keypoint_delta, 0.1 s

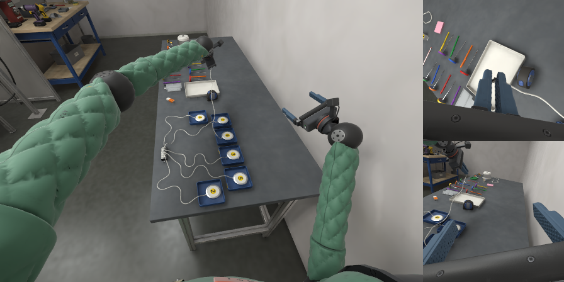R 336 421 580, -35 7 93, 86 -37 35, 110. L -5 472 1031, 14 70 70, 38 62 -69, 7. Camera 1587, 0 74 67, 100 0 0

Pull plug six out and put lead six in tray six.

R500499499500500499499500499 L555473469509498499516507491
